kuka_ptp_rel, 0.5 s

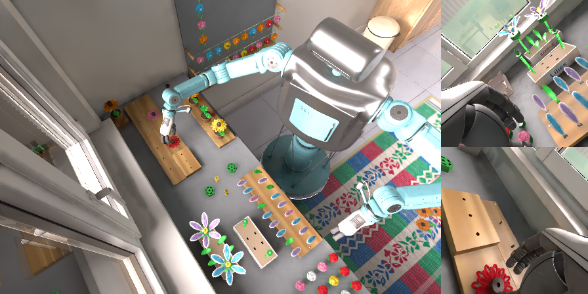R joints 24 51 4 73 67 -62 -32, 521 -534 59, 0 0 -100, 98 22 0, 37, tips 15 21 124, 24 73 126, 7 73 125. L joints 78 81 -71 128 62 -58 39, 471 312 202, 0 0 -100, -97 25 0, 28, tips 15 -25 124, 24 -68 126, 6 -68 125. Torso joints 229. Base. Camera 880 120 1248, -35 -31 -88, -62 78 -3

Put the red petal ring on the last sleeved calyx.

R: PTP_REL {A1 0.59, A2 -2.02, A3 -1.03, A4 -3.78, A5 -0.15, A6 2.48, A7 -3.18}
R: GRIP(28.1)
R: SET_thumb({thumb_x -0.9, thumb_y 1.7, thumb_z -0.2})
R: SET_index({index_x 0.5, index_y -2.3, index_z -0.2})
R: SET_middle({middle_x 0.4, middle_y -2.1, middle_z -0.2})
L: GRIP(27.6)
